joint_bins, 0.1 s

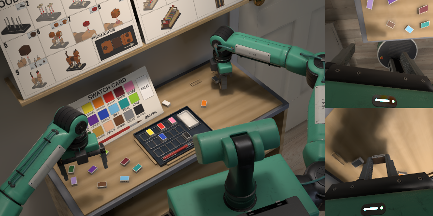R joints 103 33 -103 72 -78 88 -42, 718 -240 51, 0 0 -100, -98 18 0, 29. L joints 107 72 -77 126 113 -110 59, 401 340 167, 0 0 -100, 0 -100 0, 110. Torso joints 440. Base. Camera -605 333 1331, 70 -17 -70, -32 -95 -8

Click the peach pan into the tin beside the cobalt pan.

129 126 129 138 129 128 134 42 128 128 128 128 128 128 128 255 128 128 128 128
